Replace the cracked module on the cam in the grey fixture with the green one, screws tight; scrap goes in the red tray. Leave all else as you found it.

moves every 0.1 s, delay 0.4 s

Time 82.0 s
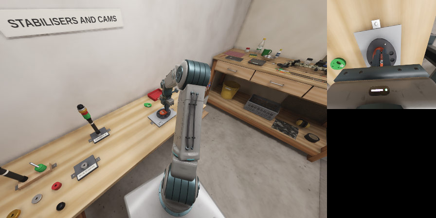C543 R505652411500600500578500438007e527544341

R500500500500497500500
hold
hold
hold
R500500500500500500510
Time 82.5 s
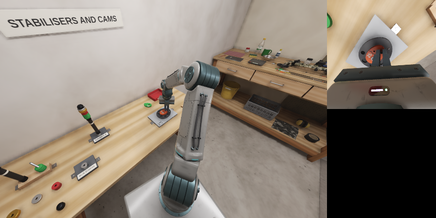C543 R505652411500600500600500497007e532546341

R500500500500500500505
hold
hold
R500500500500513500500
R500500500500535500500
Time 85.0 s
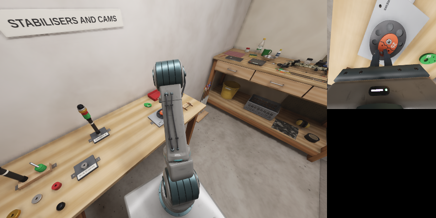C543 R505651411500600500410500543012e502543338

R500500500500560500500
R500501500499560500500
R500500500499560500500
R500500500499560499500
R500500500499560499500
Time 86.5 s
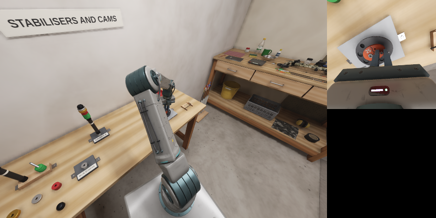C543 R506651411500600500593500536012e482549338

R500499499501440500500
R500499500501440500500
R500499500501440501500
R500499500500440501500
R500499500500440501500
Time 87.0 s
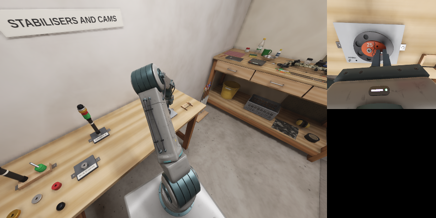C543 R506651411500600500546500589007e488546338

R500499500501440500500
R500499500501440501500
R500499500501440501500
R500499500500440501500
R500499500501440500500
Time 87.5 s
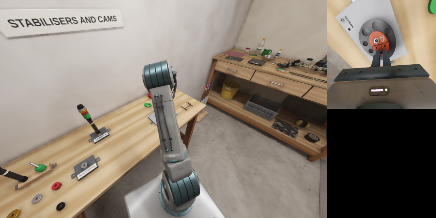C543 R506652411500600500446500584007e498543338

R500499500501440500500
R500499500501440500500
R500499500500440501500
R500499500500440501500
R500500500500440501500
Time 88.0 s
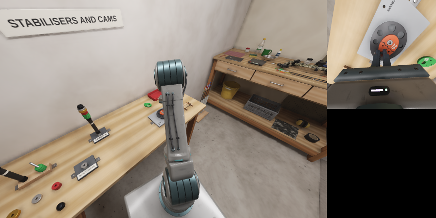C543 R506652411500600500400500505007e505542338

R499500500501440500500
R500499500501440500500
R500499500500440500500
R500499500500440501500
R500500500500440501500
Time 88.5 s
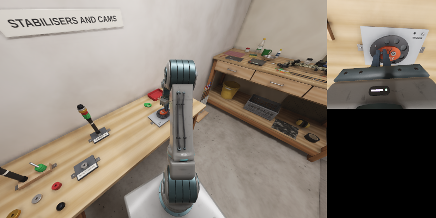C543 R505652411500600500446500416007e513542339

R500500500500440501500
R500500500501440500500
R500499500501440500500
R500499500500440500500
R500500500500444501500
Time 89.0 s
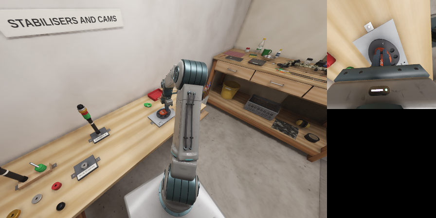C543 R505652411500600500546500411007e522543340

R500500500500463501500
hold
R500499500500497500500
hold
hold
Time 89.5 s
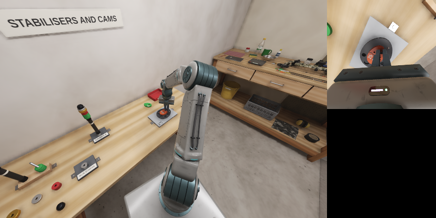C543 R505652411500600500600500495007e532546341

R500500500500500500510
R500500500500500500505
hold
hold
R500500500500513500500
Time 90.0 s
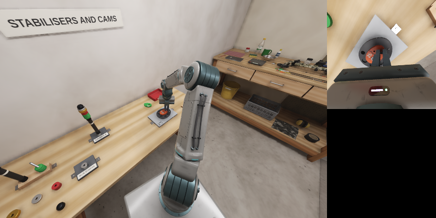C543 R505652411500600500600500498007e532546341

R500500500500535500500
R499499500500553500500
R500499499500559500500
R500499500499560499500
R500500500499560499500
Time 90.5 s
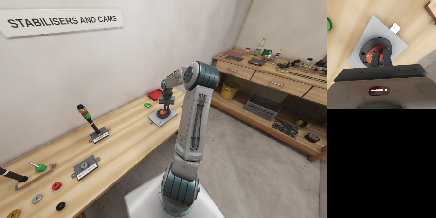C543 R505652411500600500597500477012e530545341

R499500500500560500500
R500500499500560500500
R501500500500560500500
R500500501499560500500
R500500500499560500500
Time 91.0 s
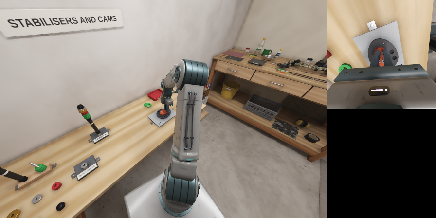C543 R505652411500600500529500404012e521543339

R500499500499560499500
R500500500499560499500
R499500500500560499500
R500500499500560500500
R500500500500560500500
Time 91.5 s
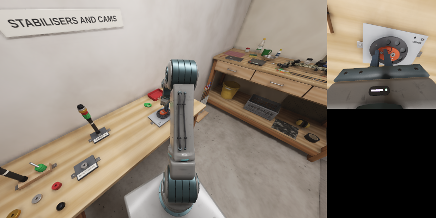C543 R505652411500600500431500427012e512542339

R501500500499560500500
R500500500499560500500
R500500500499560500500
R500500500499560500500
R500501500499560499500
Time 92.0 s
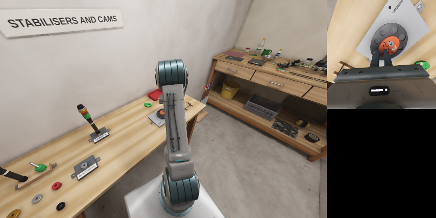C543 R505651411500600500403500523012e504542338

R500500500499560499500
R500500500499560499500
R500500500499560500500
R500500500500560500500
R500500500500560499500
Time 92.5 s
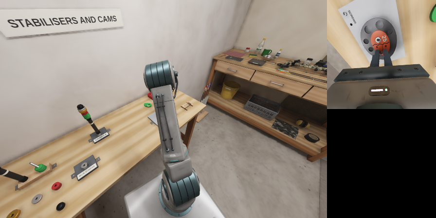C543 R506651411500600500462500592012e497544338

R500500499499560499500
R500501500499560500500
R501500500499548500500
R501500500499526500500
hold
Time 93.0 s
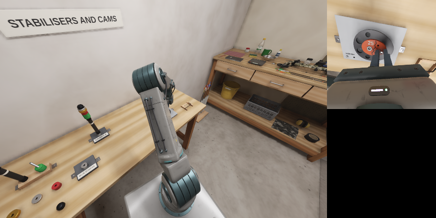C543 R506651411500600500561500579012e487546338

R500500500
hold
R500500500501495500488
R500500500501476500500
R500500500501455500500
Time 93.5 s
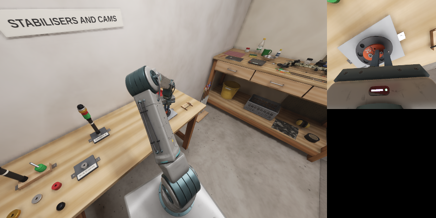C543 R506651411500600500593500536012e481549338

R500500500501443500500
R500500500501440500500
R500500500501440500500
R500500500500440501500
R500500500500440501500
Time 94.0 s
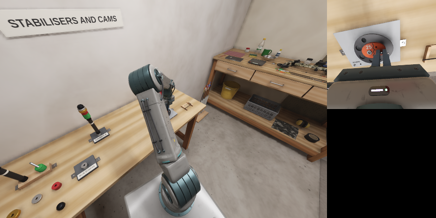C543 R506651411500600500571500570007e484548338

R500499500501440501500
R500499500501440500500
R500499500501440500500
R500500500500440500500
R500500500500440501500
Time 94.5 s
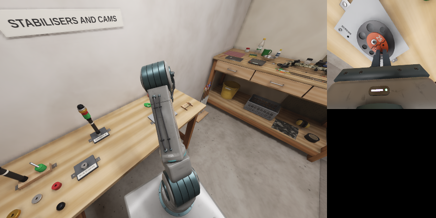C543 R506651411500600500465500594007e496544338

R500499500501440501500
R500499500501440501500
R500499500501440500500
R500499500500440500500
R500499500500440500500
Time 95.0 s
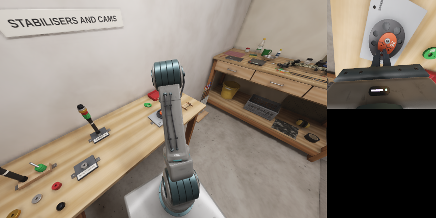C543 R506651411500600500401500516007e505542338

R500499500500440501500
R500500500501440501500
R500500500501440501500
R500499500500440500500
R500499500500440500500
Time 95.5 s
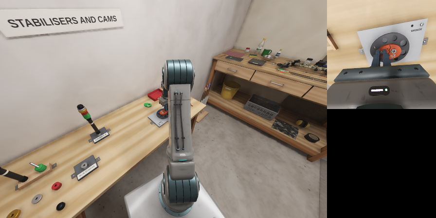C543 R505651411501600500429500429007e511542339

R500499500500440500500
R500500499500440501500
R500501500500440501500
R500501500500440501500
R500500500501440500500
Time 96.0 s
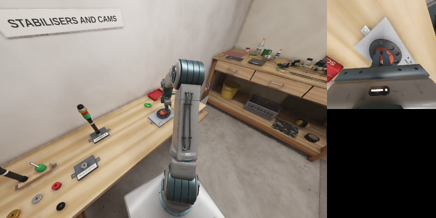C543 R505651411500600500536500407007e522543340

R500499500501443500500
R500497500500463500500
R500496500500485500500
hold
R500499499500500500500
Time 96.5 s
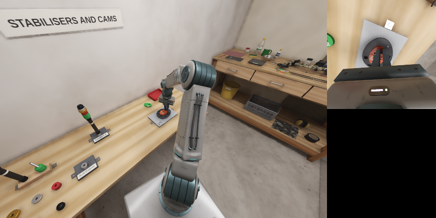C543 R505651411500600501599500484007e531545340

R500500500
hold
hold
R499492498500505500500
R499484496500512500500
R497484491500523500500
